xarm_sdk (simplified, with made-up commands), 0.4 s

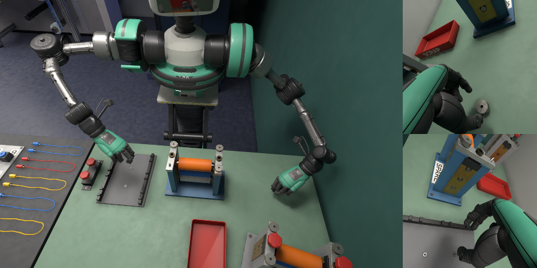R 360 -216 170, 0 -1 -100, 43 90 -1, 38, tips 15 20 124, 24 73 126, 6 74 125, -10 40 66, -21 38 59. L 395 410 56, 0 -1 -100, -48 88 -1, 27, tips 15 -18 124, 15 -76 126, 6 -43 74, -9 -40 66, -22 -39 59. Base. Camera 775 98 849, -62 -3 -78, -6 100 1
right.set_servo_cartesian([359.9, -215.9, 170.1, -179.5, 0.1, 154.7])
right.set_gripper_position(338)
right.move_thumb(14.7, 20.2, 124.1)
right.move_index(23.9, 73.0, 125.6)
right.move_middle(6.1, 73.6, 125.2)
right.move_ring(-9.8, 40.1, 66.1)
right.move_little(-21.3, 38.5, 59.2)
left.set_servo_cartesian([394.8, 410.1, 55.8, -179.6, -0.3, -151.2])
left.set_gripper_position(235)
left.move_thumb(14.8, -17.9, 124.3)
left.move_index(15.1, -75.8, 125.6)
left.move_middle(6.1, -43.1, 74.0)
left.move_ring(-9.5, -40.4, 66.2)
left.move_little(-21.6, -39.2, 59.1)
base.move(0.0, 0.0, 0.0)

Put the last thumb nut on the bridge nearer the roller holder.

right.set_servo_cartesian([359.8, -216.0, 170.1, -179.5, 0.1, 154.7])
right.set_gripper_position(336)
right.move_thumb(14.0, 19.8, 124.2)
right.move_index(24.1, 73.6, 125.4)
right.move_middle(6.1, 74.3, 125.5)
right.move_ring(-9.8, 40.0, 66.0)
right.move_little(-20.9, 38.7, 58.6)
left.set_servo_cartesian([394.1, 412.6, 25.4, -179.6, -0.3, -151.2])
left.set_gripper_position(194)
left.move_thumb(14.8, -21.4, 124.3)
left.move_index(15.1, -71.8, 125.6)
left.move_middle(6.0, -43.1, 74.1)
left.move_ring(-9.5, -40.4, 65.4)
left.move_little(-21.4, -39.2, 59.1)
base.move(0.0, 0.2, 0.0)
